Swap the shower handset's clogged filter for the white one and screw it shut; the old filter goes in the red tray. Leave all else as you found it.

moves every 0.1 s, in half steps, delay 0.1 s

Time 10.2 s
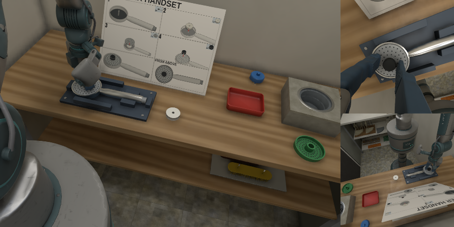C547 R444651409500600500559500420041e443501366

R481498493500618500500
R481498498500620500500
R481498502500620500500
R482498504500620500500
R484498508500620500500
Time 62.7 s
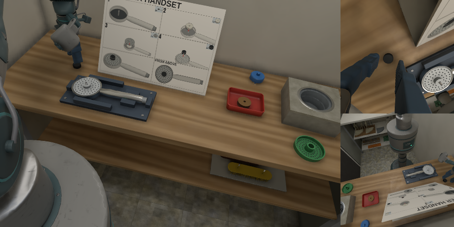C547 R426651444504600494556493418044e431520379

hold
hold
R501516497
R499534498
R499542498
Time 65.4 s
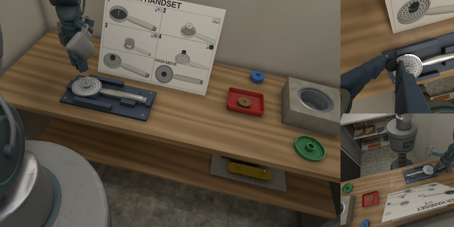C547 R438644421504600497573495432027e438502367

R526500451499488498500
R512498473
hold
R499498498
hold
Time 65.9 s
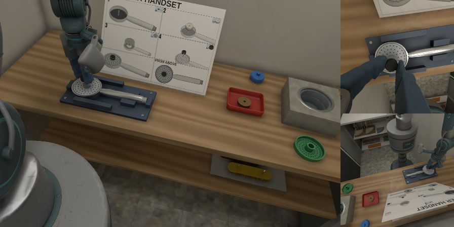C547 R444645410505600497579494439027e441498363

hold
hold
R502508499
R503520501
R503524501
R500518500
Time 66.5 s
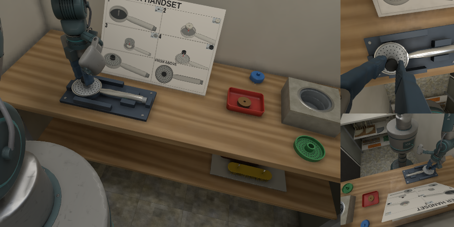C547 R444647410505600496579494439027e441500365

R499508498
hold
hold
hold
hold
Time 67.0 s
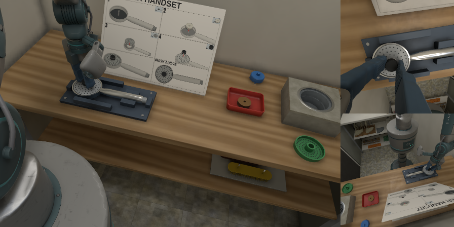C547 R444650410505600496579493439027e441502367

hold
hold
R498496496
hold
R499496498501500502500
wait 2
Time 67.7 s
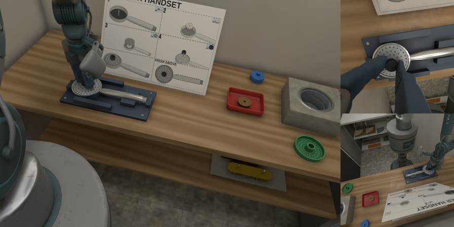C547 R444650410505600496579494439027e441502366

R498498496501526502500
R495498494500558500500
R491498491498588501500
R487498491499608503500
R486496493500616500500
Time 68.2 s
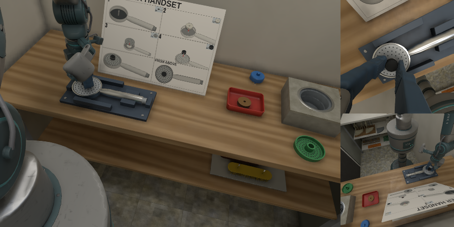C547 R443650409503600495550494414027e441502367

R485496496500618500500
R485498500500618500500
R486498504501620502500
R487496506501620502500
R491496509500618500500
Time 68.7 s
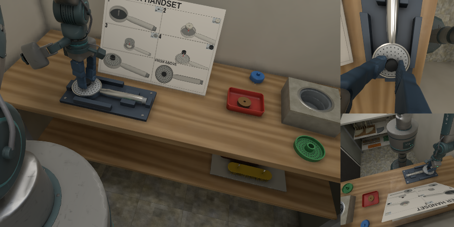C547 R439650409496600494446493416027e441502367

R492496510500618500500
R495498513502618499500
R500498513501618497500
R503496512501620497500
R506496513501620497500
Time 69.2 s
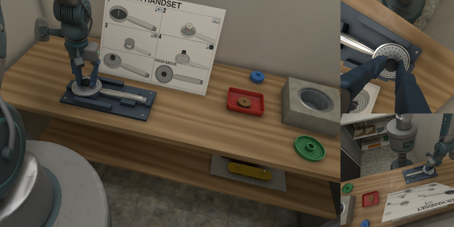C547 R438650412493600500401493511027e442502367

R507496510501618497500
R510498508499618498500
R513496505499618498500
R514496502499618498500
R515496500498616496500
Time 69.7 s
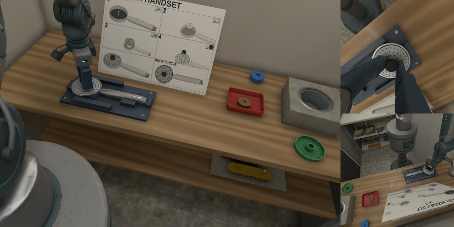C547 R440650416496600506466493594027e442502366

R514496496498616496500
R513496494499616498500
R510496493499600498500
R507498492499576498514
R504498494499544498500
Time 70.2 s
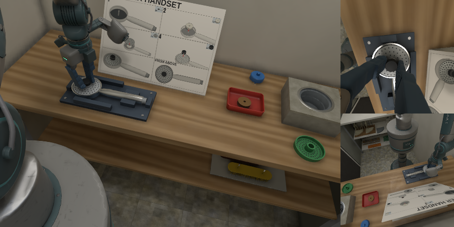C547 R444650415503600505563494577027e441502366

hold
hold
R499498498500496500500
R499498503498476501500
R499498507498448501500
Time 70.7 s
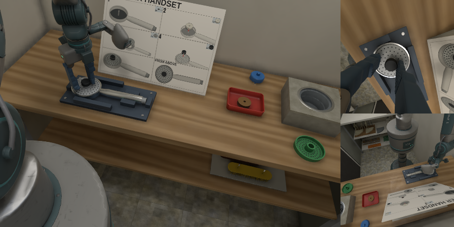C547 R444650415505600504576494564041e441502366

R493498510500416500500
R487498506501394502500
R484498503499384503500
R482500499498380501500
R480500496498380501500
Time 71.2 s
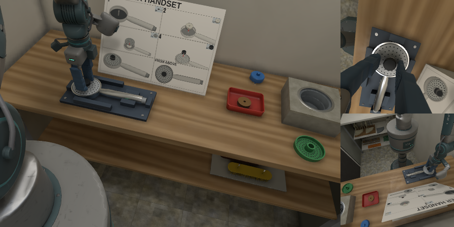C547 R442650417501600505508495600041e441502367

R481498491500380500500
R485496487501380502500
R488498483498380501500
R492498482498382501500
R495498480500382500500
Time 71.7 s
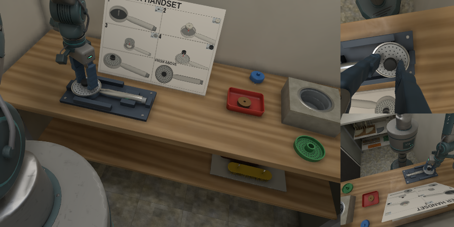C547 R437650415497600502414497551041e440502367

R499498478500380500500
R503498479500380500500
R509498481500380500500
R512498483499382498500
R513498485499382498500
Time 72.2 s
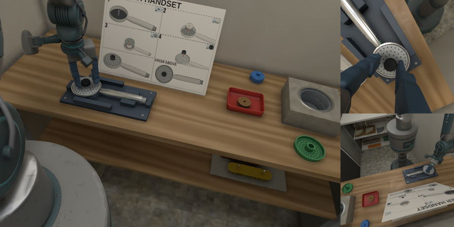C547 R437650410498600500416498445041e440501366

R517498488500380500500
R519498493500380500500
R519498498502382499500
R518500501502382499500
R518498505500384500500
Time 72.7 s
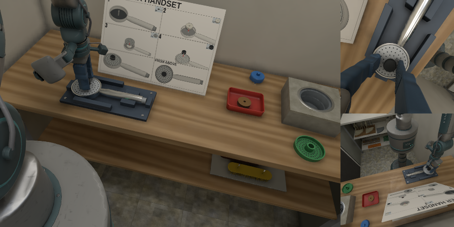C547 R442651408500600499512499401041e442501366

R514498507500400500500
R508498507500424500495
R501498506502456499500
R495498504502484499477
hold
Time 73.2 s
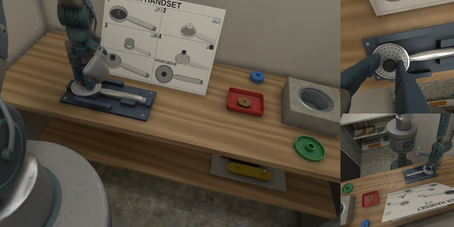C547 R445651410500600500579500439037e443501366

R497498499500502500500
hold
R499498498500504500500
R497498495500526500500
R495498494500552500500
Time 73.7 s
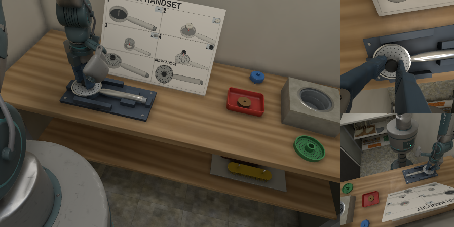C547 R444651410500600499579499439027e443502366

R491498491502582499500
R488498492502606499500
R486498493500618500500
R486498498500620500500
R486498502500618500500
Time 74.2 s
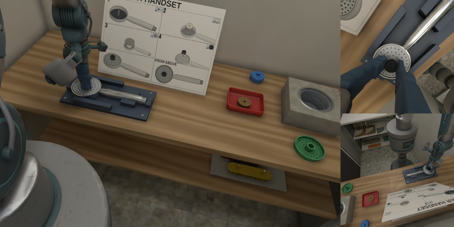C547 R442651409500600500512500401027e441501366

R486498504503618501500
R487498506503620501500
R489498509502620499500
R492498512502618499500
R497498512502618499500
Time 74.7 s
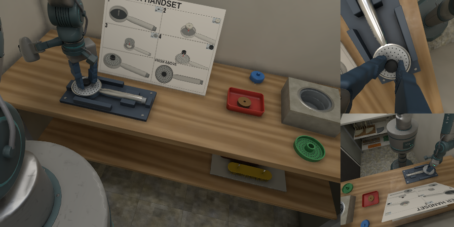C547 R438651410500600499416500446027e439502367

R500498513502620499500
R504498514502620499500
R506498513501618497500
R509498511501618497500
R512498508501618497500
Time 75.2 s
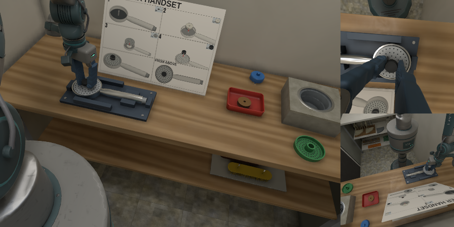C547 R438651414499600499414499551027e440503368

R513498505501620497500
R514498502500620496500
R515498500498618496500
R515498495499618498500
R514498492499616498500
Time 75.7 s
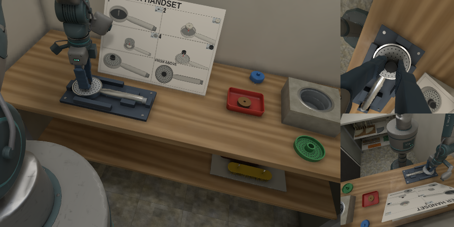C547 R441651416499600500508500600027e442504368

R511498491499598498500
R507498492497576499514
R504498494497544499500
hold
hold
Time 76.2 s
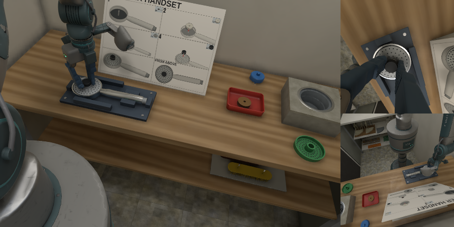C547 R444651415500600500577500564029e443503368

hold
R499498498500500500500
hold
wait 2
R499498503500472500500
R500498509500442500500
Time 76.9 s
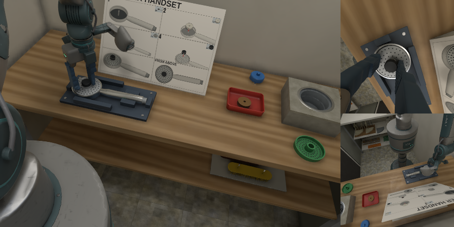C547 R444651415500600500577500564041e443503368

R493498510500412500500
R486496508501392502500
R482496504501382502500
R481498498501382502500
R481498493501382502500
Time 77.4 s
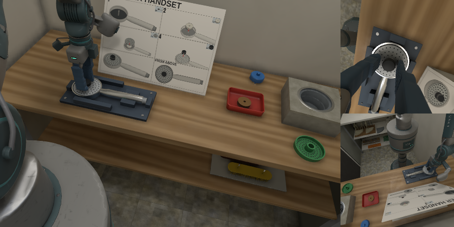C547 R442651417500600499505501600041e441504369

R482498490501380502500
R485498487501380502500
R488498483501382502500
R492496482501382502500
R495496480501380502500
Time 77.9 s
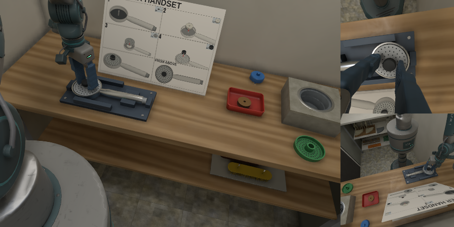C547 R437651414500600500413500549041e439503368

R500498480500380500500
R503498479498382501500
R507498481498382501500
R512498483498382501500
R516498486500380500500
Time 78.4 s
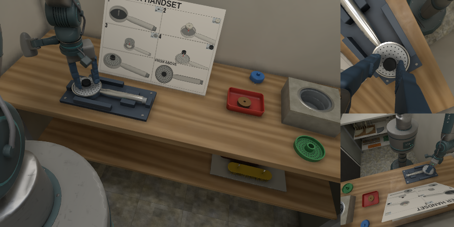C547 R437651410500600500417500444041e439501366

R517496490500380500500
R518498492498382501500
R518498496498382501500
R519498502500380500500
R518498505500384500500
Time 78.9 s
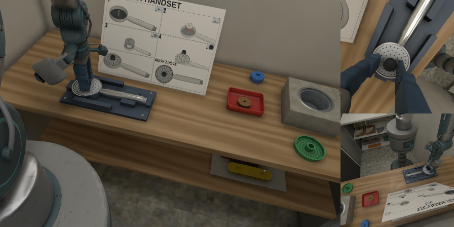C547 R442651408499600500514500401041e442501366

R514498507499402498500
R508498507501428497495
R500498504502460499500
R495498503500486500477
hold
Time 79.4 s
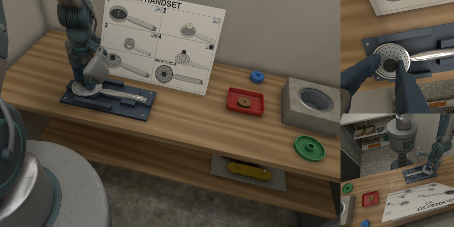C547 R445651410500600500579500439036e443502366

hold
R499496498
R499496498502506499500
R497498497502528499500
R495498494500556500500
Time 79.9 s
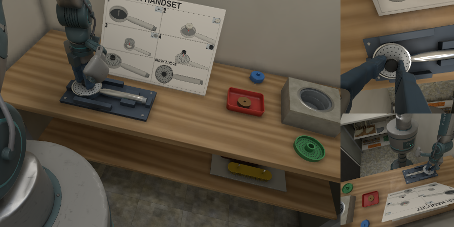C547 R444651410500600500579500439028e443502366

R491498491500586500500
R488496492500608500500
R487496495500616500500
R486498498500618500500
R485498500500620500500
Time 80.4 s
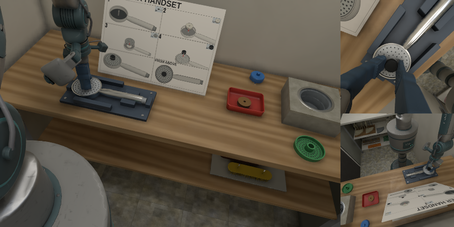C547 R442651409500600500510500400028e441501366

R486498504502620499500
R488498508502620499500
R491498509502620499500
R493498510502618499500
R496498511502618499500
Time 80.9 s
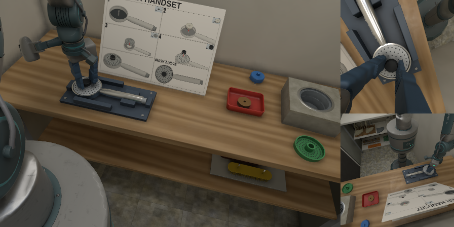C547 R438651411500600499415500448028e439502367

R499498512502620499500
R503498512502620499500
R507498510502618499500
R509498509501618497500
R510498508501620497500
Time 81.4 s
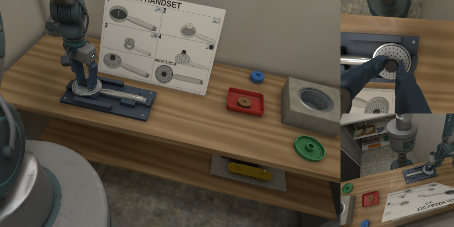C547 R438651414499600500415499553028e440503368

R513498505501620497500
R514498502500618496500
R515498500498618496500
R514498496499620498500
R513498494499616498500
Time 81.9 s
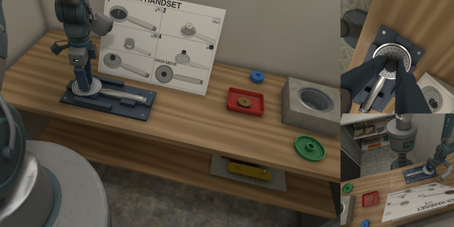C547 R442651416500600500510500600028e442504368

R509498491499596498500
R507498492497572499513
R504498494498540501500
R501498497500514500500
hold
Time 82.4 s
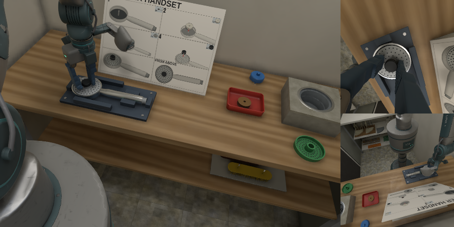C547 R444651414500600500577500564041e443503368

R497496499499494498500
R500496504500472500500
R500498509500444500500
R493498510500414500500
R485498507500392500500
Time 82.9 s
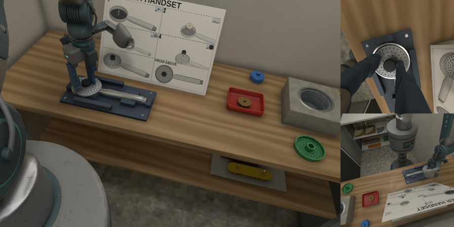C547 R444651416500600500562500578041e443504368

R481498502500382500500
R481498498501380502500
R482498495501380502500
R482498490501382502500
R485498487501382502500
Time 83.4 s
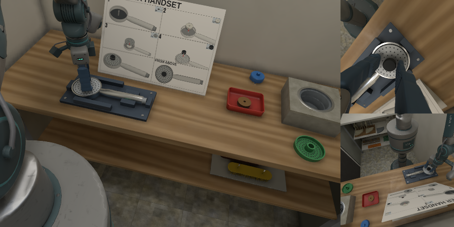C547 R440651416500600500462500592041e440504369

R488496483500382500500
R491496480500380500500
R495498480499380503500
R500498480499382503500
R506498480498382501500
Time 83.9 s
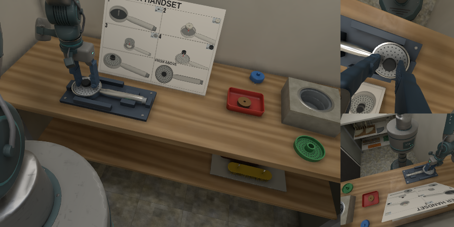C547 R437651413500600501400500506041e438503367

R509498481500382500500
R511498482500380500500
R514498487498380501500
R517496490498382501500
R519498493500382500500
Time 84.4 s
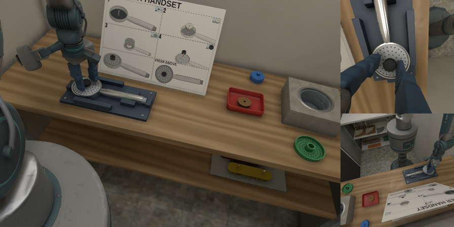C547 R439651408500600501450500413041e440501366

R518498496500380500500
R518498501499380498500
R518498505499384498500
R514498507500404500500
R508498507500428500495
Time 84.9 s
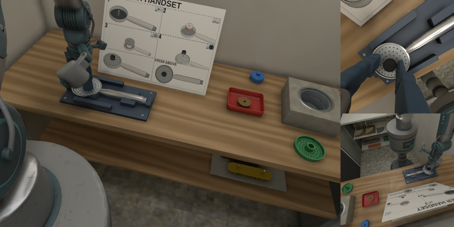C547 R444651408500600500555500416041e443501366

R501498506500460500500
R495498504
hold
R497496499
R499498498502500499500
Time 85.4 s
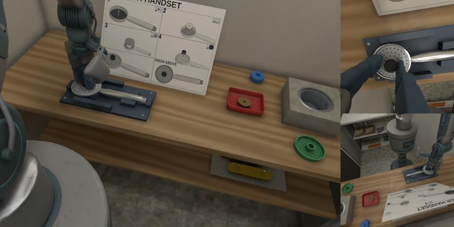C547 R444651410499600499580500439036e443502367

R499498498
hold
hold
R499498498500500500482
hold
hold
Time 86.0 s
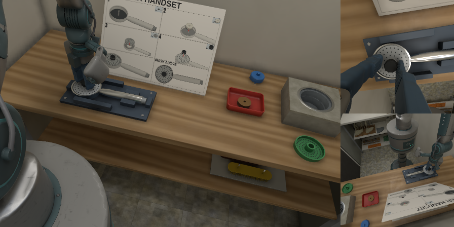C547 R444651410500600500580500440036e443502367

hold
hold
hold
R498498496500514500500
R497498495500540500500
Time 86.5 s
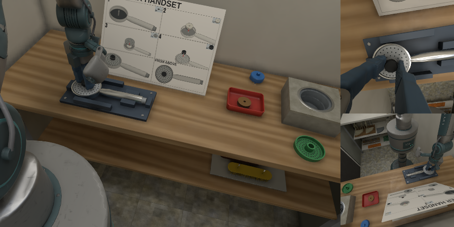C547 R444651410500600500580500440029e443502367

R494498492500572500500
R490498492500598500500
R486498493500614500500
R485498496500620500500
R487498500500620500500
